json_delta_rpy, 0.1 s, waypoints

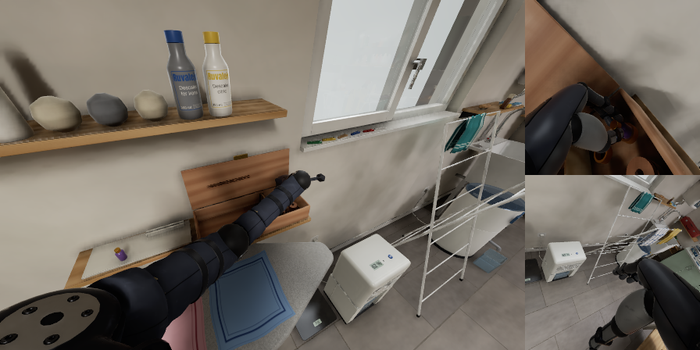R 334 -511 1442, 0 0 -100, 100 0 0, 96, tips 15 -12 123, 21 106 124, 4 106 125, -13 107 122, -28 104 102. L 754 218 1042, 14 13 -98, -74 -65 -19, 8, tips 15 -34 125, 24 -56 126, 7 -58 125, -10 -43 56, -22 -42 51. Base. Head 26 34. Camera 129 38 1580, 74 36 -56, 44 -90 0

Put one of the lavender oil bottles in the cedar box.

{"right": {"position": {"x": 0.8, "y": 0.3, "z": -0.3}}, "left": {"position": {"x": 0.1, "y": 0.0, "z": -1.0}, "grip": 0.00, "thumb": {"thumb_x": 0.0, "thumb_y": -3.0, "thumb_z": -1.0}, "index": {"index_x": 0.0, "index_y": 2.0, "index_z": -1.0}, "middle": {"middle_x": 0.0, "middle_y": 1.0, "middle_z": -1.0}, "ring": {"ring_x": -0.3, "ring_y": 0.5, "ring_z": -0.2}, "little": {"little_x": 0.4, "little_y": 0.0, "little_z": -0.1}}, "base": {"forward": 0.2, "left": 0.1, "turn_left": 0.0}, "head": {"pan": -1.0, "tilt": 0.8}}
